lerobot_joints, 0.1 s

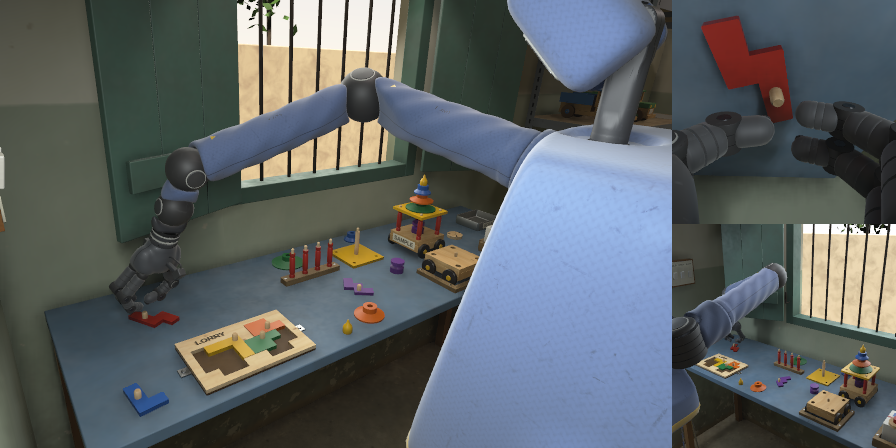R joints 103 1 -113 84 -51 0 76, 841 287 46, 29 25 -93, -20 96 19, 14, tips 0 -19 159, 15 18 160, -15 17 160. Torso joints 513. Camera -105 616 619, 65 -66 -36, -70 -72 5
{"j1.pos": 103.3, "j2.pos": 1.3, "j3.pos": -113.2, "j4.pos": 84.3, "j5.pos": -51.0, "j6.pos": 0.3, "j7.pos": 76.4, "grip.pos": 9, "thumb_x.pos": 0.0, "thumb_y.pos": -19.2, "thumb_z.pos": 159.1, "index_x.pos": 15.2, "index_y.pos": 17.9, "index_z.pos": 160.5, "middle_x.pos": -15.2, "middle_y.pos": 17.1, "middle_z.pos": 159.9, "t1.pos": 512.8}

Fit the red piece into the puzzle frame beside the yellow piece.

{"j1.pos": 103.5, "j2.pos": 1.0, "j3.pos": -114.1, "j4.pos": 84.2, "j5.pos": -50.0, "j6.pos": 0.2, "j7.pos": 76.5, "grip.pos": 9, "thumb_x.pos": 0.0, "thumb_y.pos": -20.0, "thumb_z.pos": 159.1, "index_x.pos": 15.2, "index_y.pos": 17.8, "index_z.pos": 160.5, "middle_x.pos": -15.2, "middle_y.pos": 17.2, "middle_z.pos": 159.8, "t1.pos": 513.1}
